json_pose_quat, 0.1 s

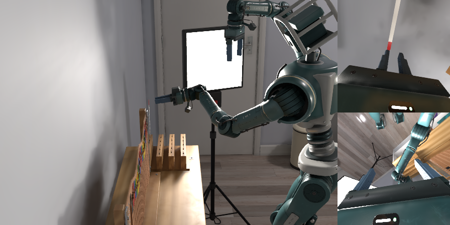R 352 -6 427, 0 0 -100, 0 100 0, 110. L 706 74 196, 86 48 -17, -48 87 0, 25. Base. Camera -302 1728 849, 47 -81 -35, -87 -49 -3
{"right": {"position": [0.352, -0.006, 0.427], "rotation": [0.001, 0.001, 1.000, 0.001], "gripper": 0.110}, "left": {"position": [0.706, 0.074, 0.196], "rotation": [0.624, -0.190, 0.740, 0.163], "gripper": 0.025}, "base": [0.000, 0.000, 0.000]}

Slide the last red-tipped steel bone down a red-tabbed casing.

{"left": {"position": [0.729, 0.071, 0.188], "rotation": [0.622, -0.189, 0.742, 0.160]}}
